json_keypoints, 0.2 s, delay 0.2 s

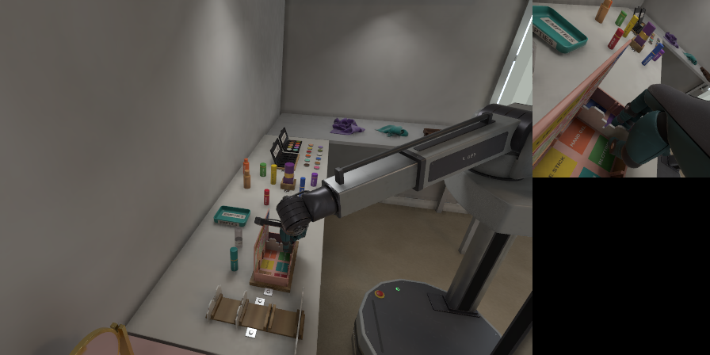R 646 217 814, 4 -2 -100, -4 -100 2, 14, tips 15 33 122, 24 62 123, 7 62 123, -8 30 71, -17 31 63. Base. Camera 602 887 1391, 15 -88 -46, -98 -18 2
{"arm": {"points": [641.2, 218.9, 934.0, 646.2, 233.6, 813.8, 645.0, 199.8, 814.4], "thumb": [15.2, 33.1, 122.0], "index": [24.1, 61.9, 122.7], "middle": [6.8, 62.1, 122.8], "ring": [-7.9, 29.8, 71.3], "little": [-17.4, 30.8, 63.3]}, "base": [0.0, 0.0, 0.000]}

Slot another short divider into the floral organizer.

{"arm": {"points": [642.0, 219.2, 935.3, 647.0, 235.8, 815.1, 645.7, 198.1, 815.7], "thumb": [15.3, 30.6, 121.4], "index": [24.1, 63.6, 122.7], "middle": [5.8, 64.1, 122.8], "ring": [-8.3, 31.0, 76.8], "little": [-17.5, 32.0, 70.1]}, "base": [0.0, 0.2, 0.000]}
